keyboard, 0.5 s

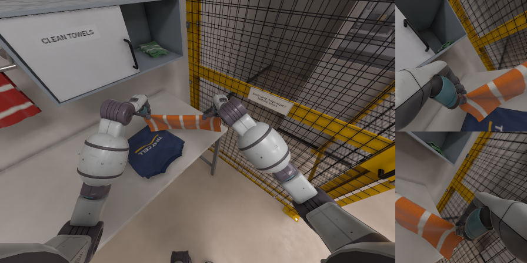R 101 499 581, 0 93 37, -1 -37 93, 0, tips 22 44 154, 30 63 155, 6 63 155. L -269 496 576, -1 93 36, 1 36 -93, 0, tips 21 -45 154, 30 -63 155, 7 -62 154. Base. Head 0 48. Camera 760, 0 75 67, 100 0 0

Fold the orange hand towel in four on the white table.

B -68 8 12.3
